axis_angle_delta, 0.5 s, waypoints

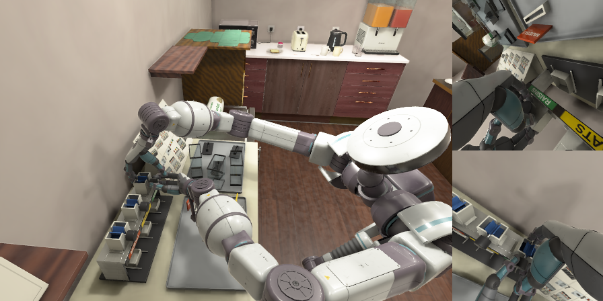R 886 -267 197, -27 7 -96, 94 -22 -27, 107, tips 22 -2 153, 34 125 153, 9 125 154. L 869 -261 161, 96 -27 -3, 27 90 35, 24, tips 21 -35 152, 35 -80 154, 9 -79 153. Base. Camera 727 517 867, -15 -79 -59, -98 18 1

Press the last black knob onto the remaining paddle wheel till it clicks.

right position: -0.4 0.2 -0.1; rotation: 0.33 0.87 0.36 0.9; gripper: 9.0; thumb: 0.0 0.0 0.0; index: -0.1 -2.4 0.2; middle: 0.0 -2.4 0.0
left position: 1.7 -0.2 0.0; rotation: 0.25 -0.35 0.90 0.4; gripper: 0.9; thumb: 0.5 -4.2 -1.8; index: -0.4 2.1 -0.7; middle: -0.1 1.8 -0.7
base: 0.0 0.0 0.0
